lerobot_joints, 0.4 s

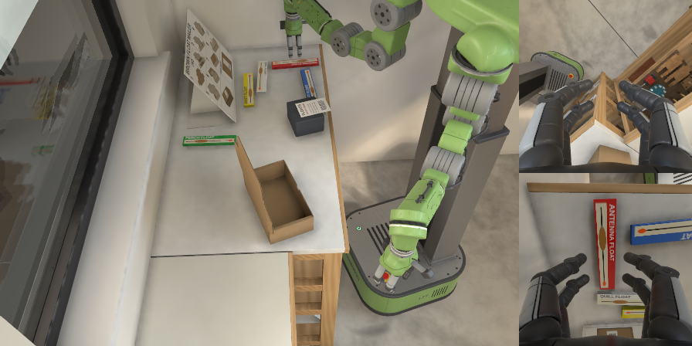R joints 70 7 58 42 129 136 -16, 248 -655 79, 0 1 -100, 26 96 1, 53, tips 18 -34 147, 18 34 147, -18 34 147, -18 -34 147. L joints 41 -27 83 61 69 -158 -127, 361 440 123, 0 0 -100, 91 42 0, 37, tips 18 26 147, 18 -26 147, -18 -26 147, -18 26 147. Torso joints 720. Base. Camera 787 946 1302, -13 -63 -76, -95 29 -8
{"right_j1.pos": 70.0, "right_j2.pos": 6.6, "right_j3.pos": 57.7, "right_j4.pos": 42.3, "right_j5.pos": 128.6, "right_j6.pos": 136.5, "right_j7.pos": -16.2, "right_grip.pos": 42, "right_thumb_x.pos": 18.4, "right_thumb_y.pos": -34.4, "right_thumb_z.pos": 146.7, "right_index_x.pos": 18.4, "right_index_y.pos": 34.3, "right_index_z.pos": 146.7, "right_middle_x.pos": -18.4, "right_middle_y.pos": 34.2, "right_middle_z.pos": 146.8, "right_ring_x.pos": -18.4, "right_ring_y.pos": -34.1, "right_ring_z.pos": 146.6, "left_j1.pos": 40.9, "left_j2.pos": -27.3, "left_j3.pos": 82.9, "left_j4.pos": 61.0, "left_j5.pos": 69.1, "left_j6.pos": -158.4, "left_j7.pos": -126.9, "left_grip.pos": 29, "left_thumb_x.pos": 18.3, "left_thumb_y.pos": 26.5, "left_thumb_z.pos": 146.7, "left_index_x.pos": 18.4, "left_index_y.pos": -26.1, "left_index_z.pos": 146.5, "left_middle_x.pos": -18.4, "left_middle_y.pos": -26.1, "left_middle_z.pos": 146.8, "left_ring_x.pos": -18.4, "left_ring_y.pos": 26.4, "left_ring_z.pos": 146.5, "t1.pos": 719.7, "forward.pos": 0.0, "left.pos": 0.0, "turn_left.pos": 0.0}

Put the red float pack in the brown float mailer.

{"right_j1.pos": 69.9, "right_j2.pos": 7.4, "right_j3.pos": 46.9, "right_j4.pos": 45.7, "right_j5.pos": 136.3, "right_j6.pos": 125.1, "right_j7.pos": -8.3, "right_grip.pos": 42, "right_thumb_x.pos": 18.4, "right_thumb_y.pos": -34.6, "right_thumb_z.pos": 146.8, "right_index_x.pos": 18.4, "right_index_y.pos": 34.7, "right_index_z.pos": 146.9, "right_middle_x.pos": -18.4, "right_middle_y.pos": 34.3, "right_middle_z.pos": 147.0, "right_ring_x.pos": -18.4, "right_ring_y.pos": -34.4, "right_ring_z.pos": 146.8, "left_j1.pos": 41.0, "left_j2.pos": -27.4, "left_j3.pos": 82.9, "left_j4.pos": 61.0, "left_j5.pos": 69.1, "left_j6.pos": -158.5, "left_j7.pos": -126.9, "left_grip.pos": 29, "left_thumb_x.pos": 18.3, "left_thumb_y.pos": 26.7, "left_thumb_z.pos": 146.8, "left_index_x.pos": 18.4, "left_index_y.pos": -26.3, "left_index_z.pos": 146.8, "left_middle_x.pos": -18.4, "left_middle_y.pos": -26.5, "left_middle_z.pos": 146.9, "left_ring_x.pos": -18.4, "left_ring_y.pos": 26.4, "left_ring_z.pos": 146.8, "t1.pos": 719.8, "forward.pos": 0.1, "left.pos": 0.0, "turn_left.pos": 0.0}
